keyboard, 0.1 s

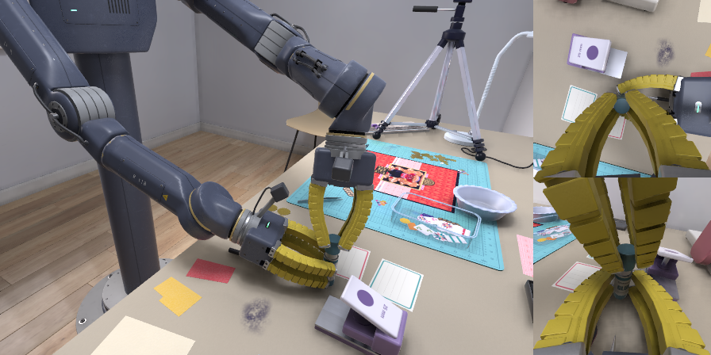R 126 377 416, 92 29 -25, -26 0 -96, 23. L 124 323 415, -4 95 -31, -99 1 16, 11. Camera 411, 2 45 89, 100 -4 0

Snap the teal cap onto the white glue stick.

R> x4 L> f2 x11
